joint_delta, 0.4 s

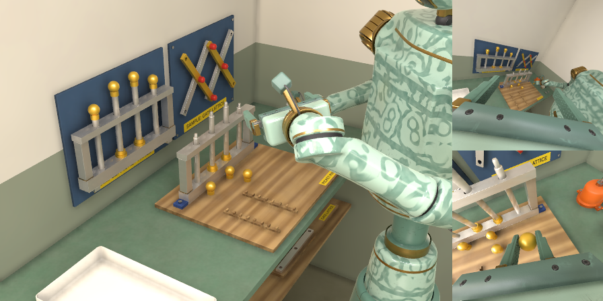R joints -46 29 16 123 3 -72 -81, 210 -525 165, 40 -63 -67, -84 -54 0, 31. L joints 69 48 -38 80 -71 98 -76, 483 203 620, -4 -98 -19, -98 0 20, 110. Torso joints 528. Base. Camera 806 1083 1057, -21 -84 -49, -97 25 0

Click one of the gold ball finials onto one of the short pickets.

R518618604509695450444490 B500500500
